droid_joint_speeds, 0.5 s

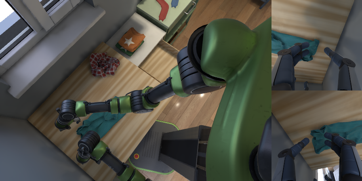R joints -18 17 78 23 -61 143, 591 -15 910, 0 0 -100, -65 -76 0, 40, tips 0 -29 146, 12 28 146, -12 28 147. L joints -28 -1 102 -41 -102 -92, 438 113 920, 0 0 -100, 37 93 0, 40, tips 0 29 146, 12 -28 147, -12 -28 147. Torso joints 751. Base. Camera 235 5 1918, 3 -28 -96, -98 -20 3

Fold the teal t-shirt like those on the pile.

[0.00, 0.00, 0.02, 0.00, -0.02, 0.01, 0.68, 0.000, 0.000, 0.000, 0.000, 0.000, 0.000, 0.000, 0.000, 0.000, 0.00, 0.00, 0.02, 0.00, -0.01, -0.01, 0.69, 0.000, 0.000, 0.000, 0.000, 0.000, 0.000, 0.000, 0.000, 0.000, -0.079, 0.000, 0.000, 0.000]
